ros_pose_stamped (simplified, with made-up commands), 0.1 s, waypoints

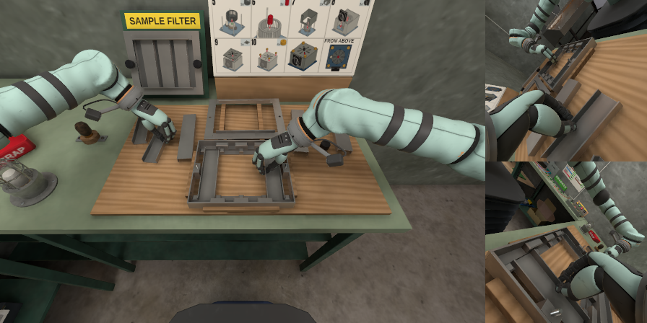R 467 -55 29, 3 11 -99, -9 99 11, 0, tips 13 34 104, 18 44 105, 3 43 105. L 574 218 25, 0 0 -100, 16 99 0, 0, tips 13 -35 105, 17 -45 105, 3 -44 106. Base. Head 0 40. Camera 189 0 423, 61 0 -79, 0 -100 0
right_pose: {position: {x: 0.4669, y: -0.0554, z: 0.0288}, orientation: {x: -0.043, y: 0.997, z: 0.054, w: 0.015}}
right_gripper: {position: 0.0000}
right_thumb: {thumb_x: 0.0132, thumb_y: 0.0343, thumb_z: 0.1040}
right_index: {index_x: 0.0185, index_y: 0.0441, index_z: 0.1046}
right_middle: {middle_x: 0.0032, middle_y: 0.0430, middle_z: 0.1055}
left_pose: {position: {x: 0.5739, y: 0.2179, z: 0.0253}, orientation: {x: -0.078, y: -0.997, z: 0.002, w: 0.000}}
left_gripper: {position: 0.0000}
left_thumb: {thumb_x: 0.0132, thumb_y: -0.0351, thumb_z: 0.1045}
left_index: {index_x: 0.0174, index_y: -0.0446, index_z: 0.1048}
left_middle: {middle_x: 0.0035, middle_y: -0.0439, middle_z: 0.1055}
base: {forward: 0.0000, left: 0.0000, turn_left: 0.000}
head: {pan: 0.000, tilt: 0.698}

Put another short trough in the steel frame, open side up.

right_pose: {position: {x: 0.4665, y: -0.0557, z: 0.0285}, orientation: {x: -0.043, y: 0.997, z: 0.055, w: 0.019}}
right_gripper: {position: 0.0008}
right_thumb: {thumb_x: 0.0133, thumb_y: 0.0383, thumb_z: 0.1030}
right_index: {index_x: 0.0175, index_y: 0.0421, index_z: 0.1036}
right_middle: {middle_x: 0.0032, middle_y: 0.0410, middle_z: 0.1045}
left_pose: {position: {x: 0.5744, y: 0.2182, z: 0.0306}, orientation: {x: -0.078, y: -0.997, z: 0.002, w: 0.000}}
left_thumb: {thumb_x: 0.0145, thumb_y: -0.0502, thumb_z: 0.0977}
left_index: {index_x: 0.0167, index_y: -0.0352, index_z: 0.1006}
left_middle: {middle_x: 0.0042, middle_y: -0.0374, middle_z: 0.1018}
base: {forward: 0.0003, left: 0.0001, turn_left: 0.000}
head: {pan: -0.002, tilt: 0.694}
